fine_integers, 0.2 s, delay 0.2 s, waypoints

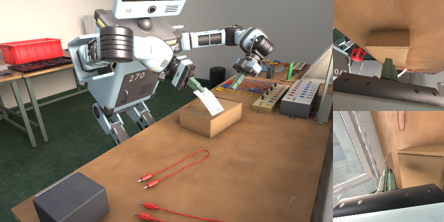R 492 -48 166, 87 -1 -49, -49 -1 -87, 0. L 516 158 134, -24 -63 -74, 93 -37 1, 0. Base. Camera 978 -711 445, -65 64 -40, 71 70 -5
49182,-4753,16607,-15874,15753,-9405,0,51615,15769,13423,21541,14541,-8169,0,0,0,0

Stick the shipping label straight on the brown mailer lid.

47479,354,16551,-16227,15429,-9041,17,51602,15764,13437,21535,14543,-8168,0,29,30,-5
